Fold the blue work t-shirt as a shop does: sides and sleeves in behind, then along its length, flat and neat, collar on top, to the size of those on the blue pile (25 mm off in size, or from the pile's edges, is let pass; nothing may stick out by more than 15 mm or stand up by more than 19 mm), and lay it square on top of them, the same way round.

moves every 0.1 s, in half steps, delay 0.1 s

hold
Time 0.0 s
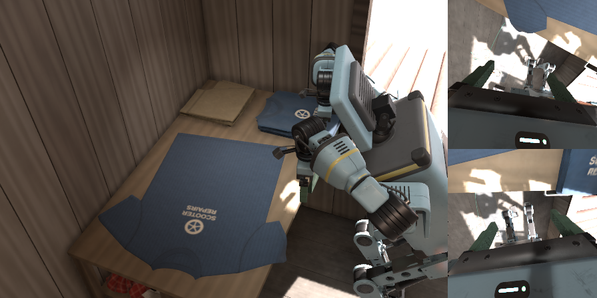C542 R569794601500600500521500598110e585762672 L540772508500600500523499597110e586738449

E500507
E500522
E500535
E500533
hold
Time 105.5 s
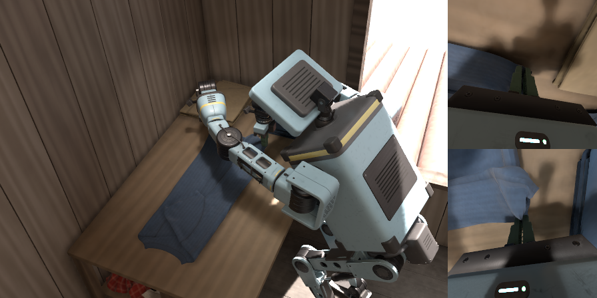C542 R515834630501600500543500590004e562794688 L459837657500600499543500590006e481791584

R495470486501502502500 L494466489
R492466483e491462484 L495464486500502500500
R490462480500504500500e493446480 L495460484e495476486
R487460477e490452477 L492460483500504500500e495482494
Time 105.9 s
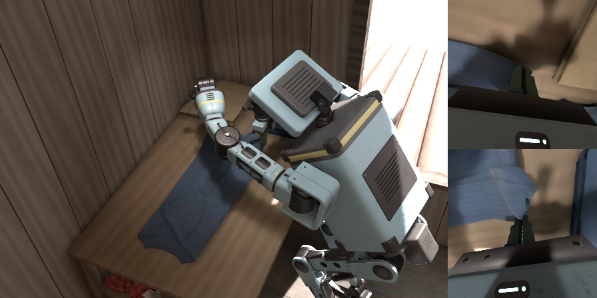C542 R513828627500600500544500590004e560789686 L458830654500600500544500590006e480788582

R487460472498504501500 L491460482500504500500e494476485
R486464468500504500500 L491466479500504500500
R485464466500506500500 L489464476500506500500
R483466465500506500500 L489466476499506498500
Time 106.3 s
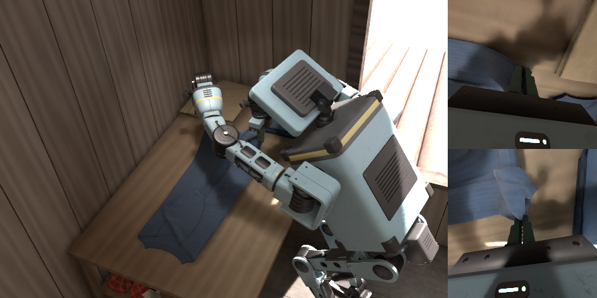C542 R511819621500600500547500588004e557781680 L456821650499600500547500588006e478784578

R483472468500506500500 L489472476499506498500
R483476468498506501500 L490476477500506500500
R484480469498506501500 L491480479498506501500
R488484474 L492484483498504501500
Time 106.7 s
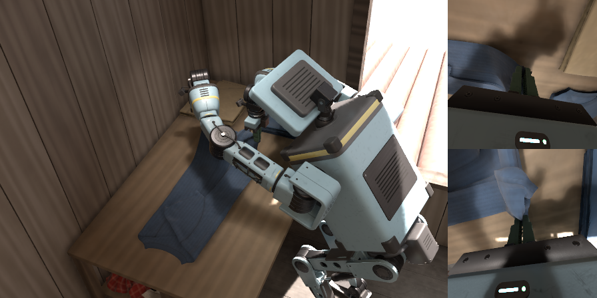C542 R507813613500600499551500586004e553777673 L454815645500600500551500586006e476781574

R494490485501502502500 L496490491500502500500
hold
hold
hold
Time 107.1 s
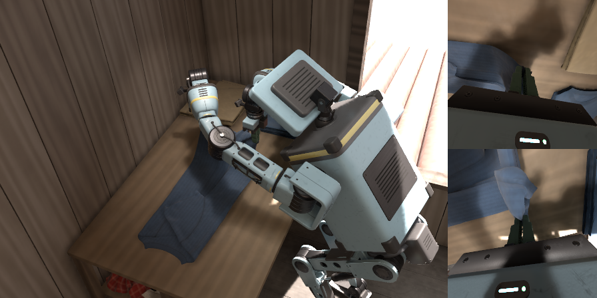C542 R506811611499600500552500586004e551775669 L453813643500600500552500585006e475780572

hold
hold
B500502501
B499505503
B499510505
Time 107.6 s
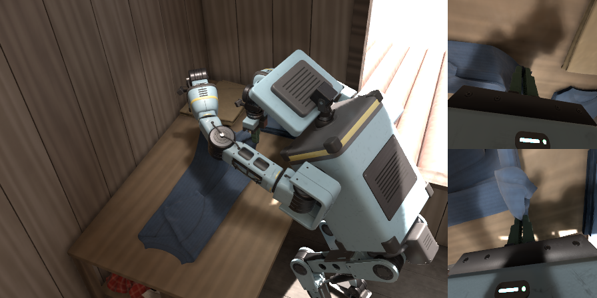C542 R506811610499600500552500586004e551775669 L452813643500600500552500586006e475780572

B499516508
B498521510
B497524512
B497528514
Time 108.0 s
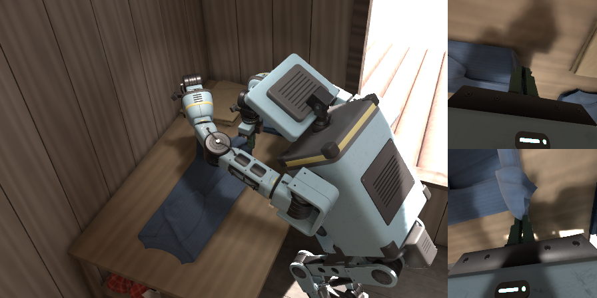C542 R500812602499600500549500587004e545775663 L447814633500600500550500587006e471780564

R500500500 B497531516
B496534517
B496535518
B496537519
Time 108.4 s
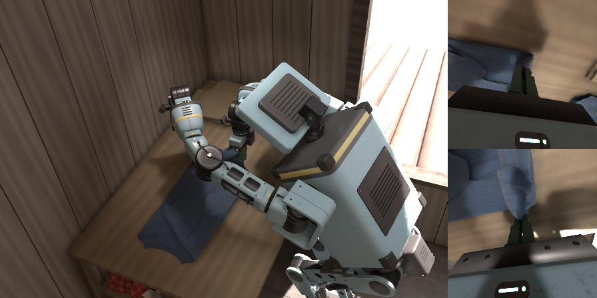C542 R492812585500600500545500589004e534775649 L436814614500600500545500589006e465780547

B496537519
B495537519
B495536519
B496535518
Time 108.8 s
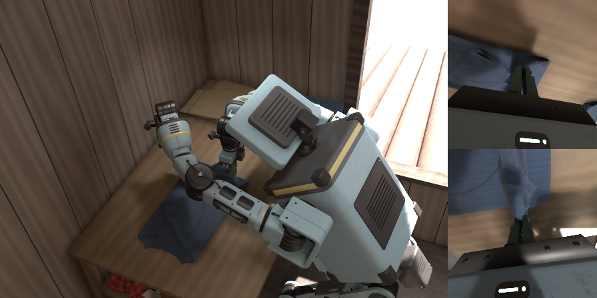C542 R482812565500600500540500592004e521775632 L426814590500600500540500591006e458780526

B497533516
B497530515
B497527514
B497523512
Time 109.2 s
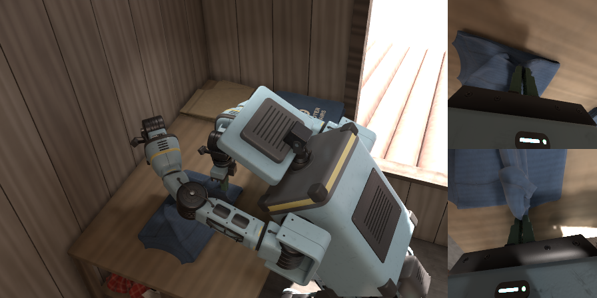C542 R475812548500600500536500593004e511775615 L417814570500600500536500593006e452780506

B498519510
B499514507
L501500502 B499509504
hold
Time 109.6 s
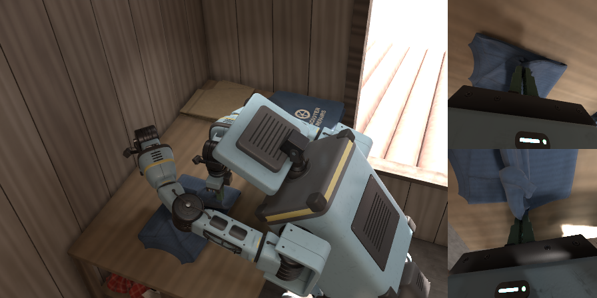C542 R472812538500600500533500594004e505775605 L413813559500600500534500594006e450780495

hold
hold
hold
hold
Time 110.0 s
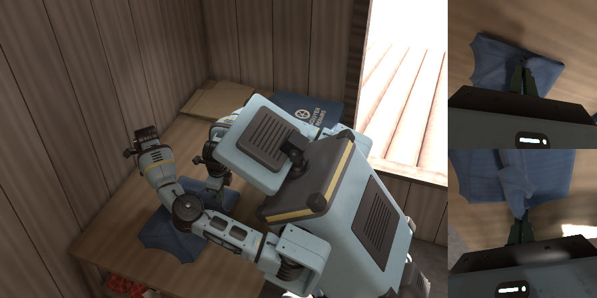C542 R472812538499600500533500594004e504775604 L414813559500600500533500594006e450780494

hold
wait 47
R502500504 L502500504 B500501500
R503500507 L503500507 B500503500
R506500513 L506500513 B500506500
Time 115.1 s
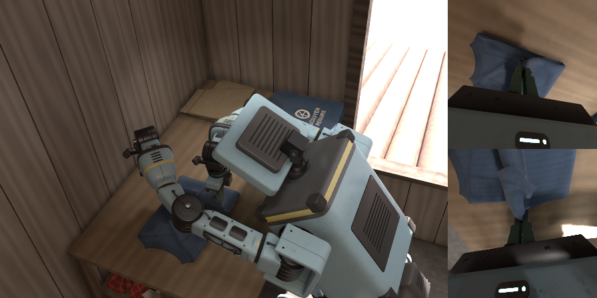C542 R472812538499600500533500594004e504775605 L414813558500600500533500594006e450780494

R507500514 L508500516 B500509500
R509500518 L509500520 B500511500
R510500522 L510500522 B500513500
R512500525 L512500525 B500514500
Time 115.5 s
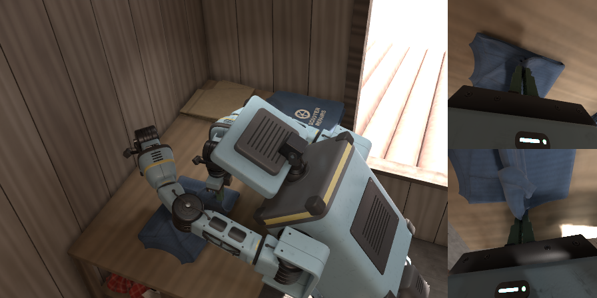C542 R472812538499600500533500594004e504776605 L414813559500600500533500594006e450780494

R515500526 L513498527 B501515500
R515500528 L515498528 B501515500
R514500529 L513500527 B500515500
R513500527 L512500525 B500515500
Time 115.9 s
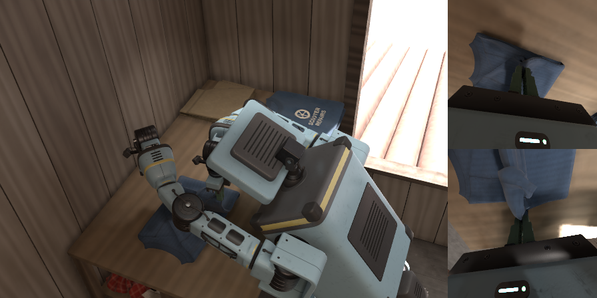C542 R472812538499600500533500594004e504776605 L414813559500600500533500594006e450779494

R514498524 L514500524 B500514500
R510500522 L511500524 B500513500
R509500520 L509500520 B500511500
R507500514 L508500516 B500509500
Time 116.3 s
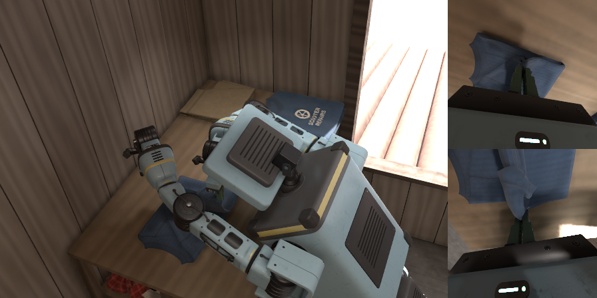C542 R472812538499600500533500594004e504777605 L414813558500600500533500594006e451779494

R505498511 L505500511 B500506501
R503500507 L504500509 B500503500
hold
hold
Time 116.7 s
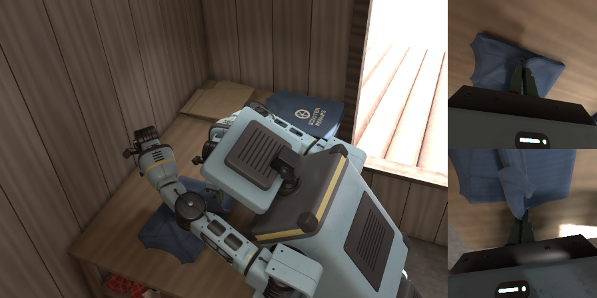C542 R472812538499600500533500594004e504778604 L414813558500600500533500594006e452779495

hold
hold
hold
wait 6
R496506491500502500500 L496508495500502500500
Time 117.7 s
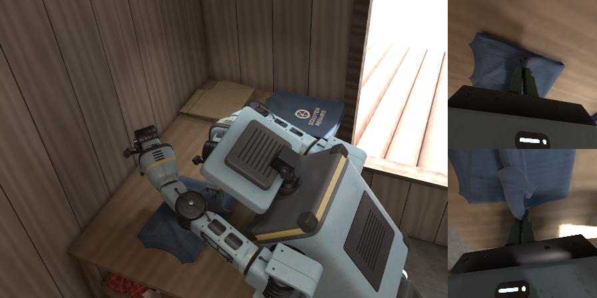C542 R472812538499600500533500594004e504778604 L414813559500600500533500594006e452779495

R490514483499504498500e497488488 L492516488
R485522478499504498500e496480482 L488522484500504500500
R484524475500504500500 L487524482500504500500
R483526473500504500500 L487526482500504500500
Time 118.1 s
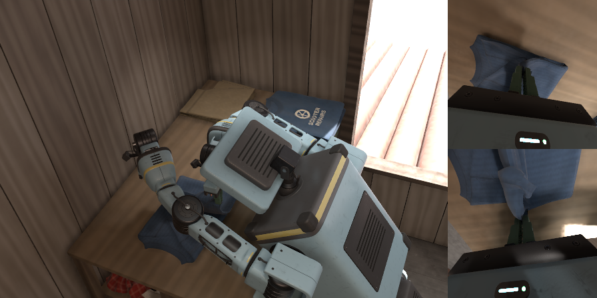C542 R470814535500600500535500594004e503776602 L412816557500600500535500594006e449781492

R482530471500504500500 L484530481500504500500
R481534469498506501500 L483534479500506500500
R480538467 L484536476
R481538469501504502500 L484538476500504500500
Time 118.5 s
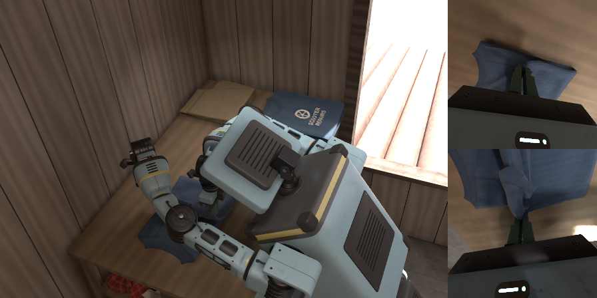C542 R466821529500600500539500592004e499778597 L409823553500600500539500592006e445785486

R481538469501504502500 L484538476499504498500
R481540469500504500500 L487540477499504498500
R482540471 L487540477500504500500
R485538474498502501500 L487540477
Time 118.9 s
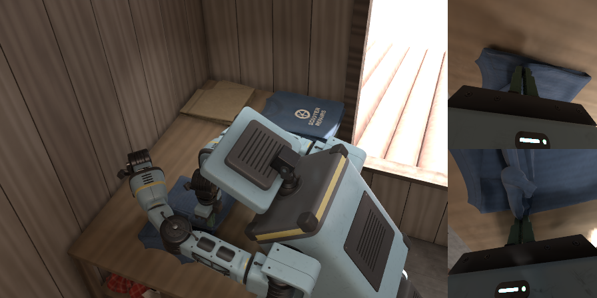C542 R462829522500600500542500591004e495782590 L406831548500600500541500591006e441790480

R486536476 L487538477
R488534479 L489536481
R490534483 L490532483e492510479
R491530486 L492528484
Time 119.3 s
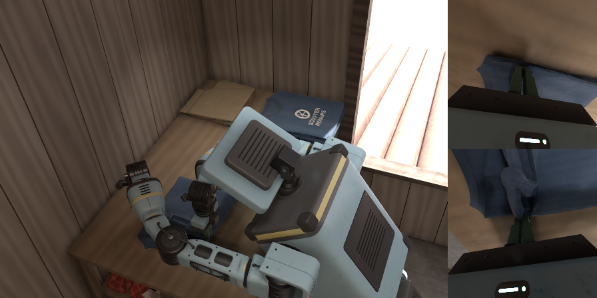C542 R459837517500600500543500591004e492786586 L404839543500600500542500591006e438795475

R495524489 L495522489
R497514493 L497516493
hold
hold
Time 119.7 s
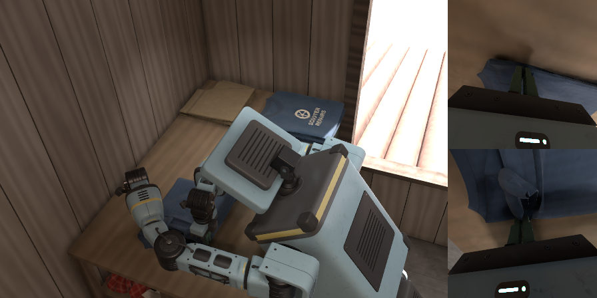C542 R458842514500600500543500590004e491789583 L402844541500600500542500591006e437797472

hold
hold
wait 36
R500500500500500500540 L500500500498502501538
R498498501 L500498500
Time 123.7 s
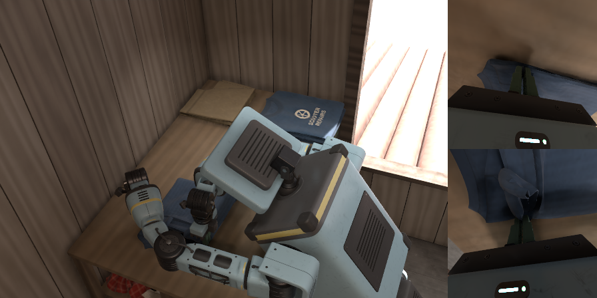C542 R458842514500600500543500591006e491789583 L402844541500600500543500591007e437797472

R496494502500502500500 L503492501
R495490504 L505488502
R495490509 L510488502
R494490516 L515492504
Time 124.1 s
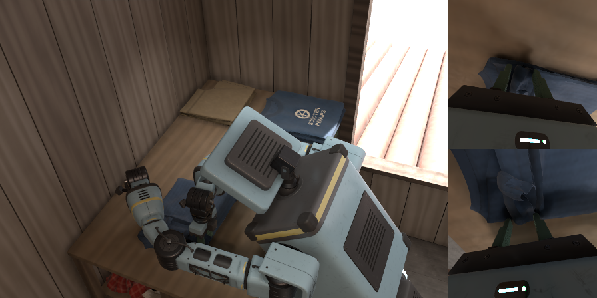C542 R457840515500600500543500590044e491788583 L403842541500600499543501590044e437796472

R494496520 L519496507
R495502522 L519500508
R498508519 L516508510
R500512513e505496511 L511514510
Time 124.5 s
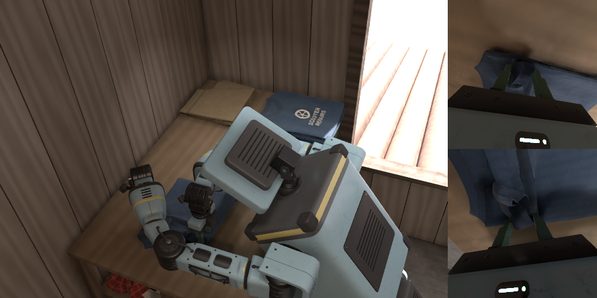C542 R456840519500600500543500590044e492788586 L407842542500600499543501590044e437796472

R498514505e501498502 L504514505
R496510497e498500496 L498510496
R494508487e493508486 L493510486
R489500476 L489500476
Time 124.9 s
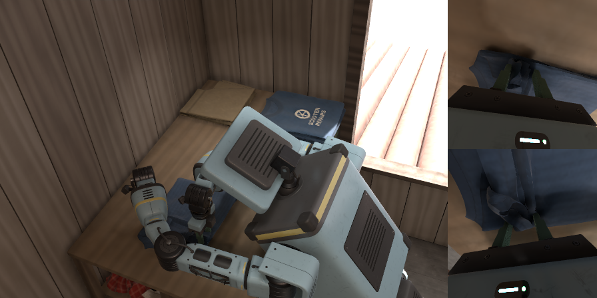C542 R455842520500600500543500590044e492788587 L408844542500600499543501590044e437798472

R488500470498500501500 L488500470
R486498467495500503500 L487500468
R485498467491500504500 L485500469
R485498469489498505500 L485500467
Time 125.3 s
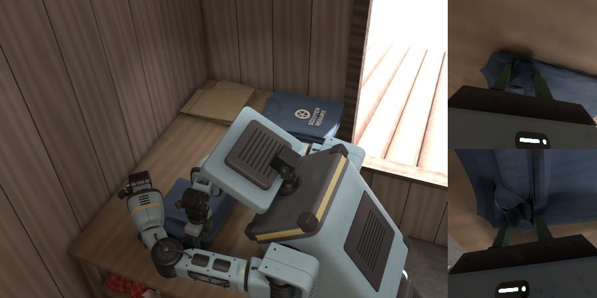C542 R453842513499600497543503590044e491789582 L405844536500600500543501590044e435798467

R485498469489500505500 L485500467
R485498467487500506500 L485500467
R485498467487500506500 L485500469
R485498469487500506500 L485500469
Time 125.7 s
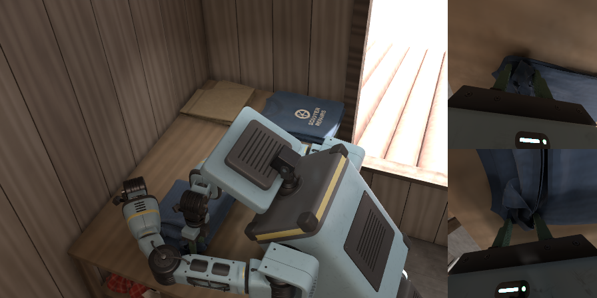C542 R449842507495599489543512590044e490791580 L402844529500600500543501590044e434799461

R485496469486500507500 L485500469e496494473
R485496469484500508500 L485500469
R487496468482500509500 L485500467
R487496468482500509500 L485500467
